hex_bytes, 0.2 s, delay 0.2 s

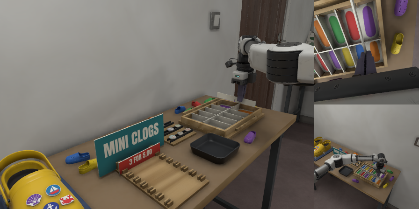R 344 307 912, -3 100 3, 72 0 69, 2. Base. Camera 385, -1 33 94, 100 3 0

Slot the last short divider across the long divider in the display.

8037FE81D800800800FFB800800800
